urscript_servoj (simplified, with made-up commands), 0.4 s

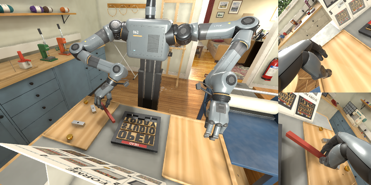R joints 46 53 -79 127 19 -102 121, 478 -141 80, 5 -5 -100, 80 -60 7, 9, tips 17 34 123, 25 59 125, 6 59 124, -13 42 57. L joints 33 103 -66 123 40 -28 66, 513 388 113, 0 0 -100, -100 1 0, 39, tips 16 -18 124, 26 -74 125, 6 -74 125, -13 -40 66. Torso joints 749. Base. Camera 945 201 538, -80 -23 -55, -29 96 2
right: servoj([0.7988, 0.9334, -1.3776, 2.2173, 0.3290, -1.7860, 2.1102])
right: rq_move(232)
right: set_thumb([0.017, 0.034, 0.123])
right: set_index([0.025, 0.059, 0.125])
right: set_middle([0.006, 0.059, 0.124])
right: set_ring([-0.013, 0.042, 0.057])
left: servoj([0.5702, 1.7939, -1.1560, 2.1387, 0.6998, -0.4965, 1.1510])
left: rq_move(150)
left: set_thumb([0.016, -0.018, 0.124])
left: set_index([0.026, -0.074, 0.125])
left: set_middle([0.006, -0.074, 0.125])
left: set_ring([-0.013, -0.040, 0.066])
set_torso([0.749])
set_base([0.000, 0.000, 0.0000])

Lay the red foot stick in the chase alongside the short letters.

right: servoj([0.9136, 0.7645, -1.5045, 2.1795, 0.2445, -1.6164, 1.8821])
right: rq_move(255)
right: set_thumb([0.019, 0.050, 0.117])
right: set_index([0.024, 0.050, 0.121])
right: set_middle([0.006, 0.051, 0.121])
right: set_ring([-0.013, 0.041, 0.058])
left: servoj([0.5694, 1.7930, -1.1563, 2.1379, 0.6988, -0.4960, 1.1517])
left: rq_move(151)
left: set_thumb([0.017, -0.019, 0.124])
set_base([0.000, 0.000, -0.0001])
